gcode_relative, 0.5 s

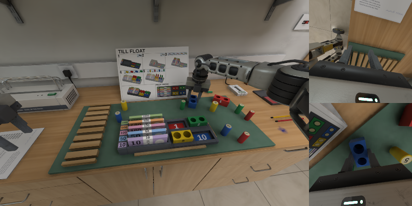R 579 -289 48, 0 0 -100, -40 -91 0, 39. L 358 360 146, 0 0 -100, 100 -1 0, 48. Base. Camera 124 -11 435, 76 -10 -65, -13 -99 0

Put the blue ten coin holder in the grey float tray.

T1 G91 G1 X-46.2 Y8.9 Z41.3 A-0.1 B0.3 C-14.2 S29.1
